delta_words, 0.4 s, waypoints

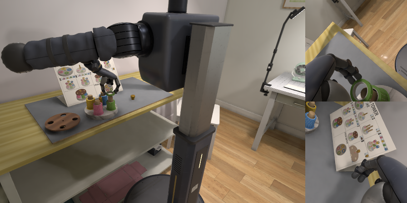R -40 302 1248, 0 100 0, -99 0 -15, 54, tips 15 12 125, 24 81 125, 7 82 126, -10 40 66, -22 40 59. L -208 414 915, 0 100 0, -87 0 -48, 41, tips 15 -17 124, 24 -73 125, 6 -73 125, -10 -42 57, -22 -41 52. Base. Camera 550, 2 45 89, 100 -4 0

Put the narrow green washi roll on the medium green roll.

R right 0 tipaway 0 open 1t500500500i500500500m500499500r500500500l500500500 L left 2 down 13 tipaway 0 close 14t501492499i499504500m500503499r500500500l501501501 B500500500
